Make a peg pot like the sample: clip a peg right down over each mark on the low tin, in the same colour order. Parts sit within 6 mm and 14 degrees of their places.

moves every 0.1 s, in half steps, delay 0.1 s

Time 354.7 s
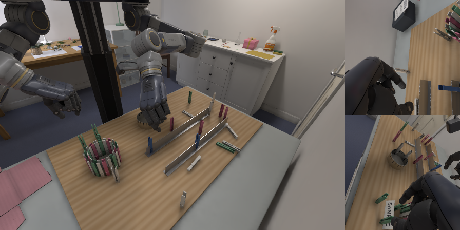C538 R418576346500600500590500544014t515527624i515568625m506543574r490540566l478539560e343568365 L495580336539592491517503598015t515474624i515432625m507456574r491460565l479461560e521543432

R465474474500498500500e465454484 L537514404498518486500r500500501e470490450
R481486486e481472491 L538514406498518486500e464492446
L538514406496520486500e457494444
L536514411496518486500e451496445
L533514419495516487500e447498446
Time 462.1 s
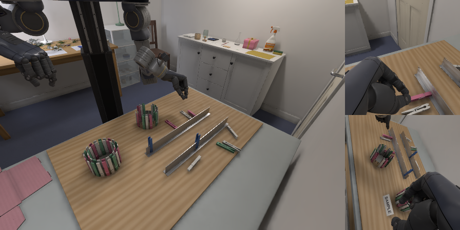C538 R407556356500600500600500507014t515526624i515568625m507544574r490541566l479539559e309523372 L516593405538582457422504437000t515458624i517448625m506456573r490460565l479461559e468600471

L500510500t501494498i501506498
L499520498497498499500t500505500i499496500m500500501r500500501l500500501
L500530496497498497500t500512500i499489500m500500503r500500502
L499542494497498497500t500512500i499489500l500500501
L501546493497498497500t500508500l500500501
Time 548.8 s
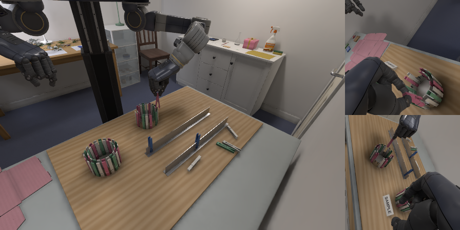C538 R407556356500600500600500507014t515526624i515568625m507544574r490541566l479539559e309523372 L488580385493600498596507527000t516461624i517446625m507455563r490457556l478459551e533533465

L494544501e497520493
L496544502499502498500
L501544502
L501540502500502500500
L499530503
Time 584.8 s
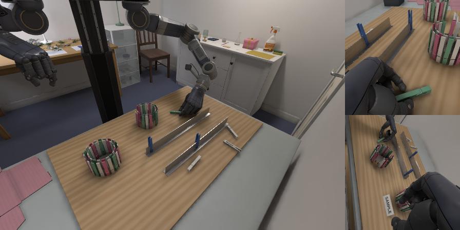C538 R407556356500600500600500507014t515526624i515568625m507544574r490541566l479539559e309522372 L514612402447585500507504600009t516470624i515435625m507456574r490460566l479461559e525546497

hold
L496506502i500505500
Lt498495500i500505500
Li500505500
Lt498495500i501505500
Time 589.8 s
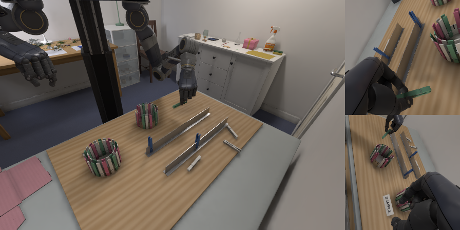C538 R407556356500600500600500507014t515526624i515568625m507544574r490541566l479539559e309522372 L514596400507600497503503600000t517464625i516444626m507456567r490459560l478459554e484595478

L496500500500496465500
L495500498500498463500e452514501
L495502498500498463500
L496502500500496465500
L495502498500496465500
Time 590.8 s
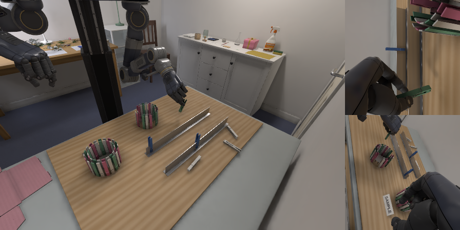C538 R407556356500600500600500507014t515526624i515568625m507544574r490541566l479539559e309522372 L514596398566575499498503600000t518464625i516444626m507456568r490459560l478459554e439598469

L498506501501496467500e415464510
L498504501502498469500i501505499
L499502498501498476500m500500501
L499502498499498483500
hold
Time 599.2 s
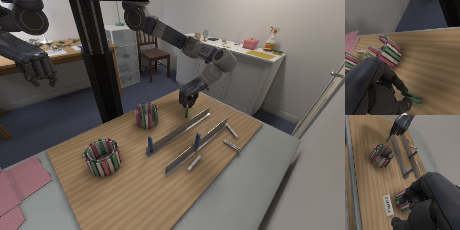C538 R407556356500600500600500507014t515526624i515568625m507544574r490541566l479539559e309522372 L519598395500600500600500505001t515466624i516444626m506456572r490460564l479461558e527555465

L498450501m500500497r500500497l501499497e517456499
L496436502500498500500t502486496m500500497r500500497e518452501
L484432498501496502500m500500497r500500497l500500498e512464497
L469434494499494503500m500500497r500500497l500500498e510464498
L447448488499492503500e509464501
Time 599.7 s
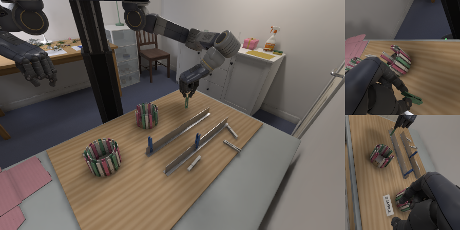C538 R407556356500600500600500507014t515526624i515568625m507544574r490541566l479539559e309522372 L517583395499600500600501507001t515466624i516444626m506456567r491460559l479460554e530546466

L430466484501492502500m500500497r499499498l500499498e505480496
L419484482501492502500e500500489
L413494480499492503500e497510482
L411498479499492503500m500499498r500499499l500499499e495514478
L409500480499492503500
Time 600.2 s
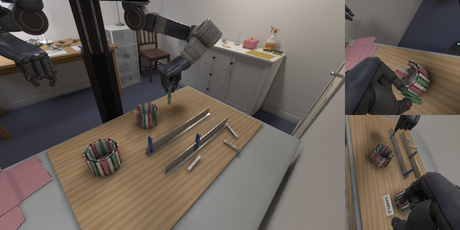C538 R407556356500600500600500507014t515526624i515568625m507544574r490541566l479539559e309522372 L497577390498600500599502515001t515466624i516444626m506456564r490459557l479459552e531542464

L409500480499494503500
L413498480499494503500r500498499
L418498481499492503500
L426500484499492503500
L441500490
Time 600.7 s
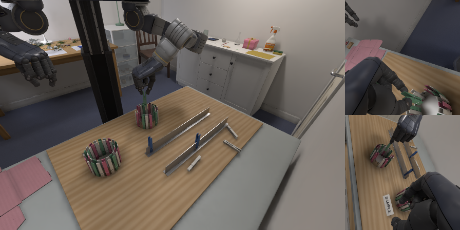C538 R407556356500600500600500507014t515526624i515568625m507544574r490541566l479539559e309522372 L473577384496600500598504521002t515466624i516444626m506455563r490457556l478458551e529546455

L460500493498498501500
L481498497498498501500
L496498502
hold
hold
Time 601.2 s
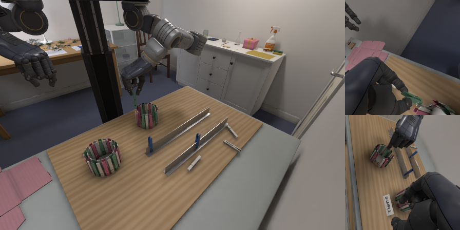C538 R407556356500600500600500507014t515526624i515568625m507544574r490541566l479539559e309522372 L465577382496600499597505523002t515466624i516444626m506455563r490457556l478458551e528547451

Lt503484494i503516493
Lt503482494i503518493
Lt503481493
hold
hold
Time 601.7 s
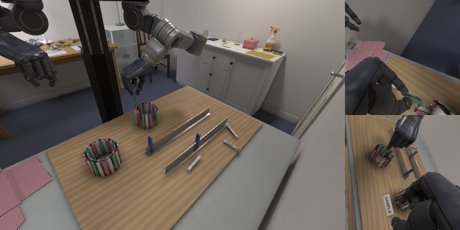C538 R407556356500600500600500507014t515526624i515568625m507544574r490541566l479539559e309522372 L466577382495600499597505523000t515465624i516444626m506455563r490457556l478458551e528547451

hold
L497504503499506498500
L496512506498512496500t502484494i503518492
L496534506497510497500e496510500
L499554503e495522509
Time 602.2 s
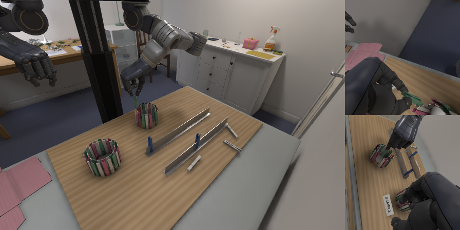C538 R407556356500600500600500507014t515526624i515568625m507544574r490541566l479539559e309522372 L465580382497600498598503517000t515465624i516445625m506455563r490457556l478458551e527548451

L501558502500498500500e493526509
L500554500500494500500
L500548500500494500500
L500542500500496500500
L498532501
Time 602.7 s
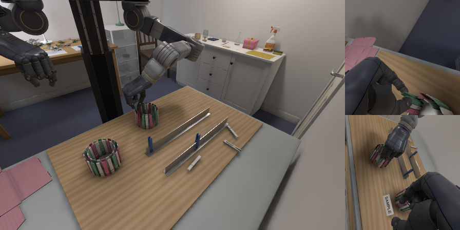C538 R407556356500600500600500507014t515526624i515568625m507544574r490541566l479539559e309522372 L465595382497600498598503521000t515465624i516445625m506455563r490457556l478458551e525556454

L499522503500498500500t502487496i502512495
L501510502t501496499i501504499
L501504502t500501500i500499500
Lt500502500i500499500
Lt500503500i499498500
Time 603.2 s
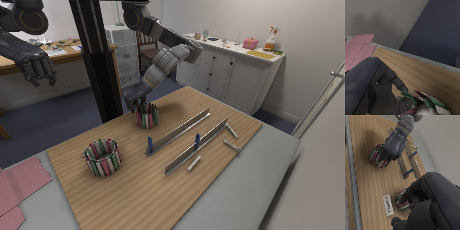C538 R407556356500600500600500507014t515526624i515568625m507544574r490541566l479539559e309522372 L465598382497600498598503522003t515467624i516443626m506455563r490457556l478458551e524557454

Lt500504500i499497500
L499496503t500508500i499490499m500501505r500502504l500502504
L499482503t500505500m500501504l500501503
L503466501497498499500i500494500m500501507r500502507l501502506
L516460497497496499500r500500504e511476500
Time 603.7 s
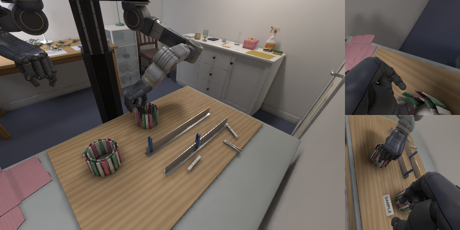C538 R407556356500600500600500507014t515526624i515568625m507544574r490541566l479539559e309522372 L465595382497600498597503522014t515474624i515433625m506456568r490459561l478460555e525556454

L534460492496494500500m500499504r500500504l501501504e512474508
L559474486493490499500m500500502l500500502
L578490480490488498500m500500503r500500502
L592502476488484497500l500500501
L598508474485484495500m500500502r500501501e503502527
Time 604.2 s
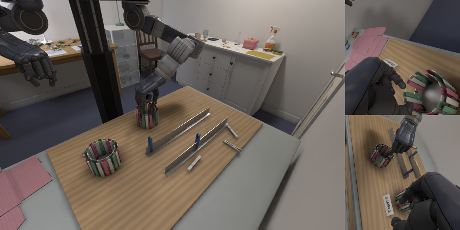C538 R407556356500600500600500507014t515526624i515568625m507544574r490541566l479539559e309522372 L480589377499600491595503530015t515474624i515432625m506457573r490459565l479461559e527553458

L599510473487484495500e503500523
L600510475487482495500e502502514
L599510473486482493500e499504509
L599510473486482493500e499502503
L599510473486484493500e500500496
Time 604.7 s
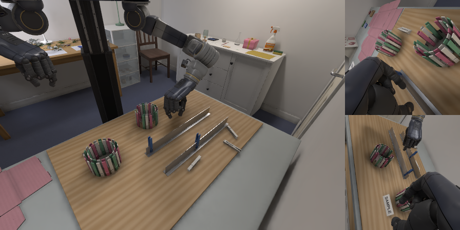C538 R407556356500600500600500507014t515526624i515568625m507544574r490541566l479539559e309522372 L508592369506598479589504545015t515474624i515432625m506457574r490460566l479461560e527554464

L599510473488484492500e500500489
L599510471488482492500e500498485
L599510471488482492500
L598510474487482490500
L595510473487484490500
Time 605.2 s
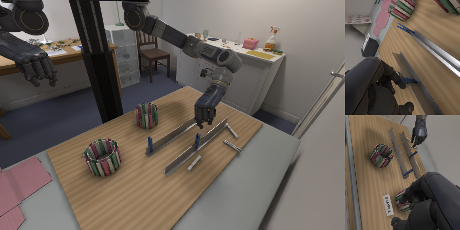C538 R407556356500600500600500507014t515526624i515568625m507544574r490541566l479539559e309522372 L537595360517594470581505559015t515474624i515432625m506457574r490460566l479461560e527554461

L591510474490484491500
L581508476490486491500
L562504482492488492500e498486470
L541502489495492493500
L519500494
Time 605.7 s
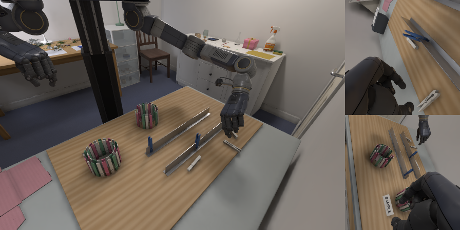C538 R407556356500600500600500507014t515526624i515568625m507544574r490541566l479539559e309522372 L560598353528589465573505568015t515474624i515432625m506457574r490460566l479461560e526551452

hold
hold
L499498503
L499506503t500497501i500503500
L500536500t500498500i500503499
L500566500t501493498i501508498m500500497r500499498l500500498
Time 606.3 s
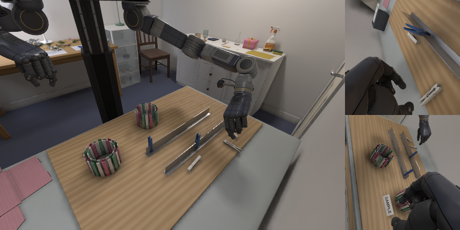C538 R407556356500600500600500507014t515526624i515568625m507544574r490541566l479539559e309522372 L561599353528589464573504569014t515473624i515433626m506457574r490460566l479461560e526552451

L498564501t500498500i500502500m500500501r499500500l501500500
L498542501t500495499i500504499m500500499r500500499l500500499
L498524501t500495499i500504499m500500497r500500497l501500497
L499514503t500501500i500499500m500500501r500500501l500500501
Lt499504501i499496501
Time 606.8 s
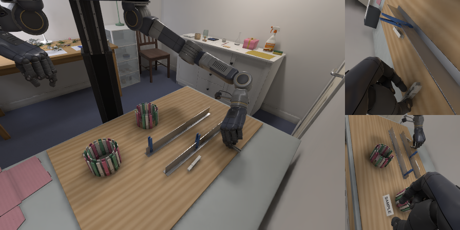C538 R407556356500600500600500507014t515526624i515568625m507544574r490541566l479539559e309522372 L561613352528589464573504569003t515466623i516440624m507457571r490460563l479461557e522557447

Lt500506502i499495502r500500502l500500502
Lt501501502i500500501r500500501
Lt500499501i500504500
Lt501497501i501506500
Lt501496500i500505500
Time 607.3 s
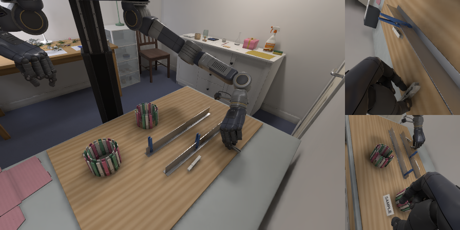C538 R407556356500600500600500507014t515526624i515568625m507544574r490541566l479539559e309522372 L561612352529589464573504569004t514467624i516438626m507457574r490460566l479461560e522557447

Lt501496500i500505500
Lt501497499i500504499
Lt502493498i501508497m500500497r500500498l500499498
Lr500500497l501500497
Lt502491497i501509497m500500497r500500497l501500497
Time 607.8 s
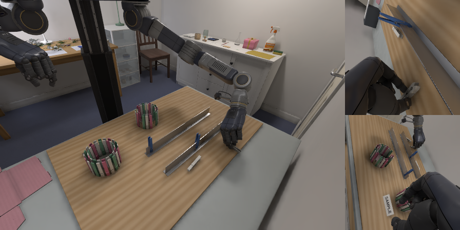C538 R407556356500600500600500507014t515526624i515568625m507544574r490541566l479539559e309522372 L561612353529589464573504569001t514465624i516442626m507457573r490460565l479461558e522557447

L498502501m500500497r500500497l501499497
L498498501t502491498i501508498m500500497r500500497l500500498
L498494501m500500497r500500497l500500498
L499488503t502492498i501507498m500500497r500500497l500500498
L497482503t502495499i501505499m500500497r500499498
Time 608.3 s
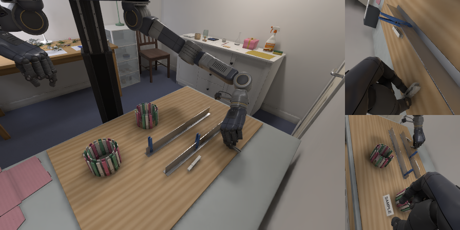C538 R407556356500600500600500507014t515526624i515568625m507544574r490541566l479539559e309522372 L561612352528589464573504569000t514464625i516442626m507456568r490460560l479461554e523557447

L497476503m500500499r500498500l500499500
L499470503t501495498i501505498e509484505
L499462503m500500501
L498456501
L495452504
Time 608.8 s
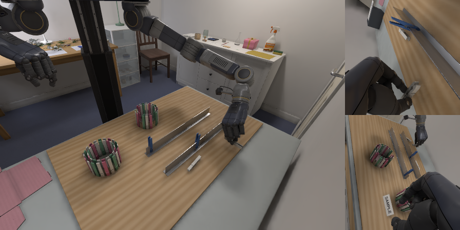C538 R407556356500600500600500507014t515526624i515568625m507544574r490541566l479539559e309522372 L561605353529589464573504569001t515465624i516441626m507456567r490458560l479459554e525554449

L487454514498504501500
L473464524498506501500
L455482538500510500500e505510552
L439498552500514500500e501520563
L430504560500516500500e495528570
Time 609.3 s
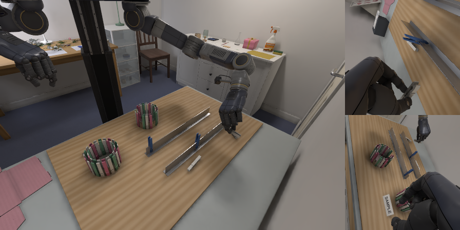C538 R407556356500600500600500507014t515526624i515568625m507544574r490541566l479539559e309522372 L553596359526589462577505564001t515465624i516441625m507456567r490458560l479459554e527555462

L425504564501518502500e489528567
L422504568501518502500t500493498i501506498e484528565
L422504568500518500500i501507498e479528563
L421506566500518500500t500492498i501508498m500500499r499500499l500500499e477526560
L423506565501518502500t500491498i501509498m500499498r499499498e476524556
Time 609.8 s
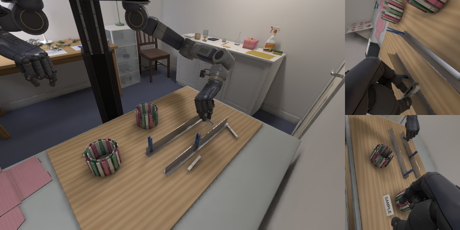C538 R407556356500600500600500507014t515526624i515568625m507544574r490541566l479539559e309522372 L535597375521589459585504552001t514465624i516441625m507456567r490458560l479459554e523561478

L423504565501518502500l500499498e472522553
L423504565501518502500m500499498r500499498e470520552
L429504563500518500500e468518548
L436508555500516500500e470516541
L449522543503510501500
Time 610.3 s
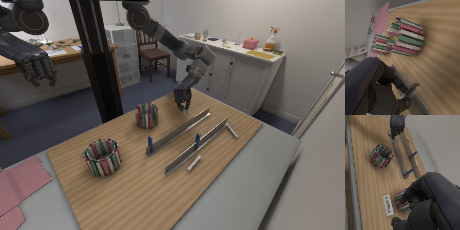C538 R407556356500600500600500507014t515526624i515568625m507544574r490541566l479539559e309522372 L512599394513588455593504536001t513464624i516442626m507455564r490457557l478458552e513569497

L462534533503506501500t502493498i501507497
L469540529
L472540525500502500500t502495499i501505499m500501501r500501501l501501501
L481536517500502500500t501495499i501505499m500501502r500501502l501501502
L492530508m500501503r500501503
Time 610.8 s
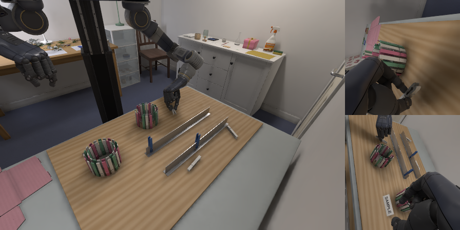C538 R407556356500600500600500507014t515526624i515568625m507544574r490541566l479539559e309522372 L502608402511589455595504532001t514465625i516441626m507456565r490458558l479459552e504575503

L498522501l500500502
L500512500t500496499i500504499l500500501
Lt500498500i500501500m500500499r500500499l500500499
Lt500501500i500499500
Lt501503500i500498500
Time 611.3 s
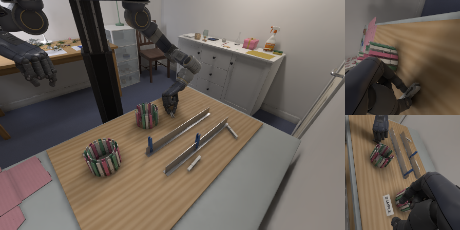C538 R407556356500600500600500507014t515526624i515568625m507544574r490541566l479539559e309522372 L502612402511589455595505532001t514465625i516441626m507456567r490459560l478459554e503576503

Lt501504500i500497500
Lt501505500i500496500
Lt501507500i499494499m500500502r500500502l500500502
Lt502507500m499500505r500502503l500500503
Li499498499r500502504l500500503
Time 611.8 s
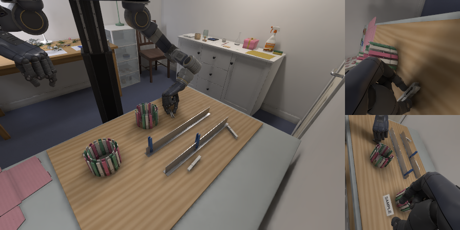C538 R407556356500600500600500507014t515526624i515568625m507544574r490541566l479539559e309522372 L502612402511589456595505532008t514469624i516436626m507456567r490459559l478460554e503576503

Li500501500m500500505l500500503
Lr500500502
L501492502t503503500m500500502r500500502
L501484502m500500501l501500501
L500486500505500502500t501499500r500500502
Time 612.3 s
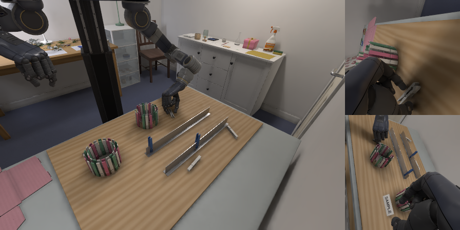C538 R407556356500600500600500507014t515526624i515568625m507544574r490541566l479539559e309522372 L502612402511589456595504532013t515473624i515435625m507456573r490461564l478460558e503575503

L499492498510500504500t499497500r500499501l500501501
L500492496518500506500r500499501l500501501e539476475
L501492493524500510500e550470464
L503492492528500510500
L501490493531500511500
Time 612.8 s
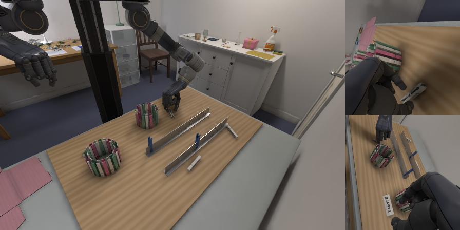C538 R407556356500600500600500507014t515526624i515568625m507544574r490541566l479539559e309522372 L503609401505595470594505533011t516472624i515435625m507457574r490460566l478461559e514569494

L501488493531500511500
L503490492531500511500
L502492490531500511500
L501492491531500511500
L503492492531500511500e524470440
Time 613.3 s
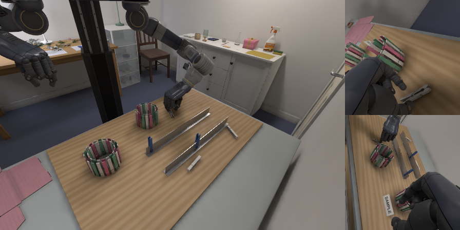C538 R407556356500600500600500507014t515526624i515568625m507544574r490541566l479539559e309522372 L503607400496600497594505534011t516472624i515435625m507457574r490460566l478461559e522563482

L503492492531500511500e520472439
L503492492531500511500e513478438
L501494493531500511500e508482438
L501494493529500512500
L501494493526500511500
